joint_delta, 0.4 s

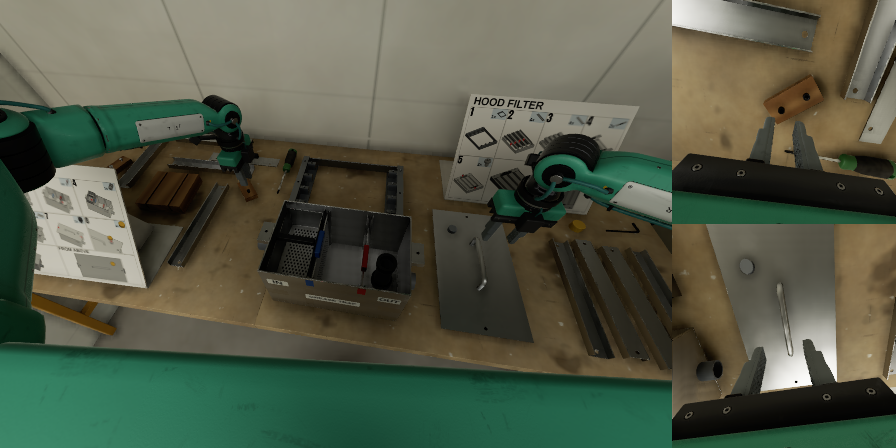R joints 88 70 -97 121 -95 82 -123, 476 -341 146, 0 0 -100, -9 -100 0, 45. L joints 90 39 -110 73 -84 71 -63, 700 306 74, 0 0 -100, 99 -12 0, 23. Torso joints 713. Base. Head 3 53. Camera 129 3 635, 59 3 -80, 5 -100 0

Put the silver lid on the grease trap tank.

R446488479482445451510500 L500500500500500500500510 B500500500
